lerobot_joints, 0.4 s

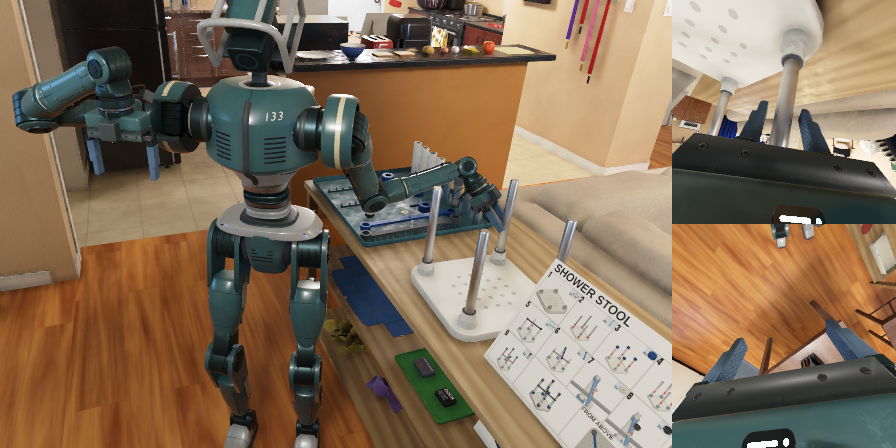R joints 104 43 -68 109 -69 115 -107, 377 -177 478, 0 0 -100, 0 100 0, 110. L joints -34 7 118 85 59 -75 -46, -191 686 160, 28 64 -72, -92 40 0, 44. Torso joints 494. Base. Camera 1283 389 909, -87 -13 -48, -16 99 4
{"right_j1.pos": 103.7, "right_j2.pos": 43.4, "right_j3.pos": -68.3, "right_j4.pos": 109.4, "right_j5.pos": -68.5, "right_j6.pos": 115.1, "right_j7.pos": -107.3, "right_grip.pos": 100, "left_j1.pos": -34.1, "left_j2.pos": 7.3, "left_j3.pos": 117.8, "left_j4.pos": 85.3, "left_j5.pos": 59.1, "left_j6.pos": -75.2, "left_j7.pos": -45.6, "left_grip.pos": 40, "t1.pos": 493.6, "forward.pos": 0.0, "left.pos": 0.0, "turn_left.pos": 0.0}

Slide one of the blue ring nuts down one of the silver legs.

{"right_j1.pos": 103.6, "right_j2.pos": 43.5, "right_j3.pos": -68.3, "right_j4.pos": 109.5, "right_j5.pos": -68.6, "right_j6.pos": 115.1, "right_j7.pos": -107.2, "right_grip.pos": 100, "left_j1.pos": -37.1, "left_j2.pos": 2.9, "left_j3.pos": 125.6, "left_j4.pos": 90.8, "left_j5.pos": 58.1, "left_j6.pos": -78.3, "left_j7.pos": -37.7, "left_grip.pos": 67, "t1.pos": 494.5, "forward.pos": 0.0, "left.pos": 0.0, "turn_left.pos": 0.0}
